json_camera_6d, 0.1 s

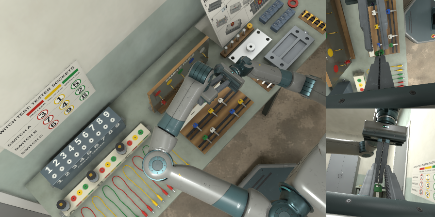R 181 -69 1581, -66 45 -61, -71 -64 29, 20. L 150 -29 1591, 8 35 93, 71 64 -30, 1. Base. Camera 1813, -8 -34 -94
{"right": {"position": [0.181, -0.069, 1.581], "rotation": [0.258, -0.625, -0.737, -0.709, -0.641, 0.295], "gripper": 0.020}, "left": {"position": [0.150, -0.029, 1.591], "rotation": [0.701, -0.687, 0.191, 0.708, 0.640, -0.299], "gripper": 0.001}, "base": [0.000, 0.000, 0.000]}

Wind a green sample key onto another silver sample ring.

{"right": {"position": [0.183, -0.070, 1.583], "rotation": [0.258, -0.625, -0.737, -0.709, -0.641, 0.295], "gripper": 0.020}, "left": {"position": [0.149, -0.028, 1.590], "rotation": [0.701, -0.687, 0.191, 0.708, 0.640, -0.299], "gripper": 0.000}, "base": [0.000, 0.000, 0.000]}
